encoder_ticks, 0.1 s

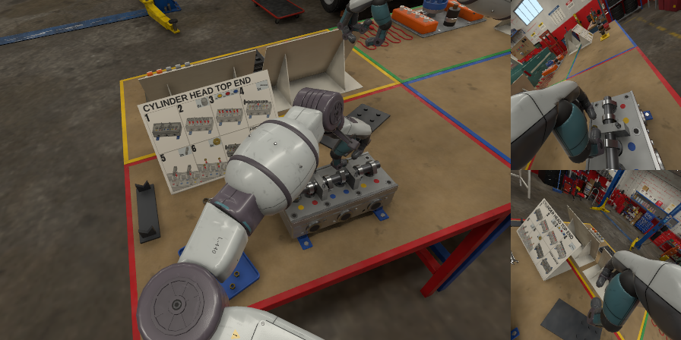R joints 152 51 -87 92 89 -82 31, 799 -256 362, -1 -1 -100, 98 20 -1, 13, tips 24 35 134, 26 82 135, 9 55 92. L joints 132 35 -84 108 109 -62 -15, 639 -70 151, -1 0 -100, -4 100 0, 11, tips 22 -34 135, 27 -75 134, 8 -55 93. Torso joints 323. Base. Camera 304 428 752, 58 -35 -73, -59 -80 -9
3772,2627,1057,3092,3066,1114,2402,13,24,35,134,26,82,135,9,55,92,3545,2443,1096,3274,3285,1339,1873,11,22,-34,135,27,-75,134,8,-55,93,323,0,0,2048

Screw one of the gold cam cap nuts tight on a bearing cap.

3769,2626,1056,3085,3065,1117,2398,13,24,34,134,25,83,135,9,55,92,3530,2423,1105,3230,3299,1323,1817,6,24,-40,134,27,-76,135,8,-55,93,323,-2,-1,2048
